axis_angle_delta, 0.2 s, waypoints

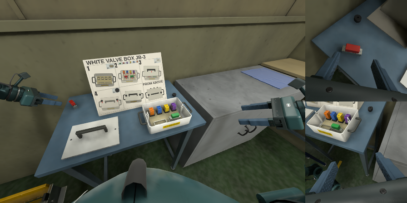R 330 -393 149, 55 53 -65, 70 -71 1, 79. L 586 452 89, 47 -51 -72, -74 -68 0, 66. Base. Head -7 41. Camera 113 -10 444, 75 -9 -66, -12 -99 0

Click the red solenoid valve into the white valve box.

right position: 0.0 0.0 0.0
left position: 0.9 -0.6 -1.0; rotation: 0.00 0.00 1.00 0.5; gripper: 6.2
base: 0.0 0.0 0.0
head: -0.2 0.0
